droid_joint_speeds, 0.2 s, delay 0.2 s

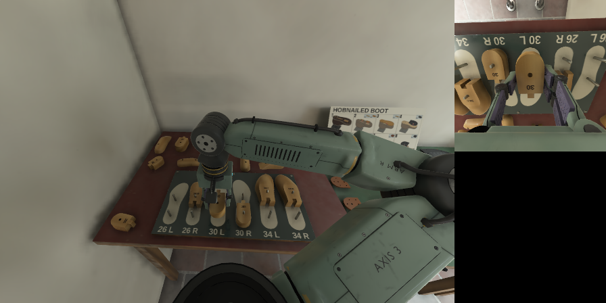R joints 67 108 -67 140 119 -90 78, 500 43 928, 0 0 -100, 4 100 0, 47. Torso joints 613. Base. Camera 241 3 1352, 76 3 -65, 4 -100 0

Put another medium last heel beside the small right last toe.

[-0.01, 0.00, -0.01, 0.01, -0.01, 0.01, 0.01, 0.69, 0.000, 0.000, 0.000, 0.00]
